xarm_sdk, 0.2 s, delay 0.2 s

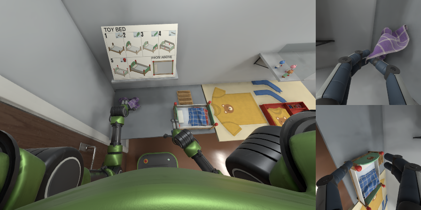R 331 -124 206, 76 5 -64, 65 -6 76, 74, tips 0 -46 146, 12 45 147, -12 45 147. L 561 220 180, 88 1 -47, -47 -1 -88, 0, tips 0 5 146, 12 -4 147, -12 -6 147. Base. Camera 96 -4 975, 47 -3 -88, -6 -100 0
right.set_servo_cartesian([331.3, -123.6, 205.9, 130.2, -4.8, 89.9])
right.set_gripper_position(496)
right.move_thumb(0.0, -46.0, 145.7)
right.move_index(11.5, 44.5, 146.5)
right.move_middle(-11.5, 44.7, 146.5)
left.set_servo_cartesian([561.3, 220.5, 180.0, -118.3, -0.1, -89.3])
left.set_gripper_position(0)
left.move_thumb(0.0, 5.1, 146.1)
left.move_index(11.5, -4.3, 147.5)
left.move_middle(-11.5, -5.8, 147.0)
base.move(0.0, 0.0, 0.0)

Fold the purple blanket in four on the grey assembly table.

right.set_servo_cartesian([331.1, -123.7, 205.9, 130.2, -4.9, 89.9])
right.set_gripper_position(500)
right.move_thumb(0.0, -45.7, 145.7)
right.move_index(11.5, 44.9, 146.5)
right.move_middle(-11.5, 44.6, 146.5)
left.set_servo_cartesian([527.4, 190.2, 238.2, -118.1, -1.4, -92.3])
left.move_thumb(0.0, -13.3, 136.7)
left.move_index(11.5, 11.1, 139.7)
left.move_middle(-11.5, 7.8, 140.6)
